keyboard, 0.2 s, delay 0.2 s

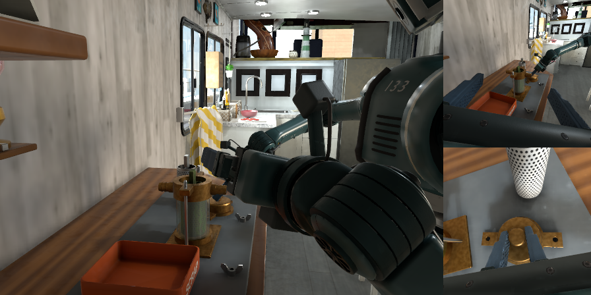R -8 347 975, -59 79 15, 23 0 97, 27. L 40 108 412, -29 7 95, 93 26 26, 110. Base. Camera 1316, 0 20 98, 100 0 0

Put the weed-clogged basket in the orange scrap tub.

R> z18
